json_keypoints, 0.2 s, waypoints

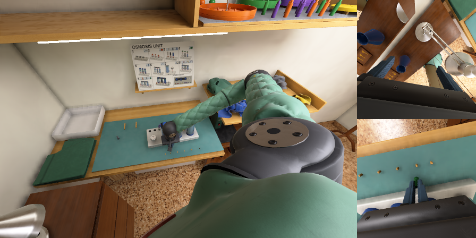R 520 -357 44, 10 -6 -99, 49 87 0, 8. L 470 495 514, 0 0 -100, 0 -100 0, 110. Base. Head -43 46. Camera 118 -53 839, 50 -47 -73, -68 -73 0
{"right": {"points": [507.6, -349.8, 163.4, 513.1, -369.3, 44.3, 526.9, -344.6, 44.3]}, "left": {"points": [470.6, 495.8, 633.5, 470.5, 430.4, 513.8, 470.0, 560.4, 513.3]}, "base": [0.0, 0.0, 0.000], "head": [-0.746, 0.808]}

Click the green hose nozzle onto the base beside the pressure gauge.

{"right": {"points": [508.0, -350.1, 179.3, 515.5, -366.0, 60.2, 525.4, -348.4, 60.2]}, "left": {"points": [470.7, 495.8, 633.5, 470.6, 430.3, 513.7, 470.1, 560.3, 513.3]}, "head": [-0.744, 0.807]}
